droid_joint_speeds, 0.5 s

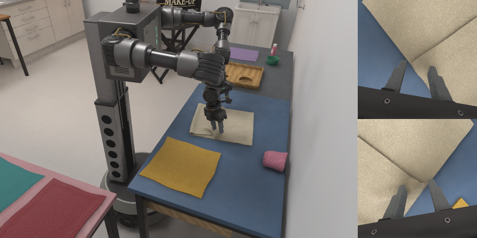R joints 93 14 -124 106 -57 -21 -49, 505 -134 870, 25 -1 -97, 73 -65 20, 40. L joints 93 12 -125 104 -55 -19 -54, 514 117 871, 25 -1 -97, -78 -59 -20, 40. Torso joints 794. Base. Camera 520 -1172 1668, -16 79 -59, 98 22 2

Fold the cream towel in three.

[0.08, -0.14, -0.07, -0.92, 0.11, 0.91, -1.35, 0.64, 0.06, -0.22, -0.10, -0.98, 0.09, 0.94, -1.30, 0.64, -0.001, 0.000, 0.000, 0.000]
